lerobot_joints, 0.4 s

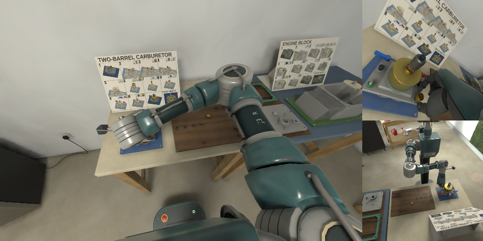R joints 90 12 -101 119 52 -103 121, 432 71 78, 3 -4 -100, 97 -25 4, 10, tips 9 28 125, 23 63 126, 7 45 70, -10 41 63, -22 40 56. Torso joints 676. Base. Head -10 52. Camera 128 -15 542, 60 -11 -79, -17 -98 0
{"j1.pos": 89.9, "j2.pos": 11.6, "j3.pos": -100.8, "j4.pos": 119.1, "j5.pos": 52.4, "j6.pos": -103.4, "j7.pos": 120.7, "grip.pos": 11, "thumb_x.pos": 8.6, "thumb_y.pos": 28.3, "thumb_z.pos": 124.8, "index_x.pos": 22.7, "index_y.pos": 62.5, "index_z.pos": 126.2, "middle_x.pos": 6.9, "middle_y.pos": 44.7, "middle_z.pos": 70.5, "ring_x.pos": -9.8, "ring_y.pos": 41.2, "ring_z.pos": 62.9, "little_x.pos": -21.8, "little_y.pos": 40.5, "little_z.pos": 56.2, "t1.pos": 676.0, "forward.pos": 0.0, "left.pos": 0.0, "turn_left.pos": 0.0, "pan.pos": -10.0, "tilt.pos": 52.0}

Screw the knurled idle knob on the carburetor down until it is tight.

{"j1.pos": 89.8, "j2.pos": 11.6, "j3.pos": -100.8, "j4.pos": 119.1, "j5.pos": 52.4, "j6.pos": -103.4, "j7.pos": 120.7, "grip.pos": 0, "thumb_x.pos": 9.0, "thumb_y.pos": 42.3, "thumb_z.pos": 123.3, "index_x.pos": 23.6, "index_y.pos": 48.2, "index_z.pos": 123.7, "middle_x.pos": 6.9, "middle_y.pos": 44.6, "middle_z.pos": 69.6, "ring_x.pos": -9.8, "ring_y.pos": 41.2, "ring_z.pos": 63.1, "little_x.pos": -21.5, "little_y.pos": 40.5, "little_z.pos": 55.7, "t1.pos": 676.0, "forward.pos": 0.0, "left.pos": -0.1, "turn_left.pos": 0.0, "pan.pos": -10.0, "tilt.pos": 52.0}
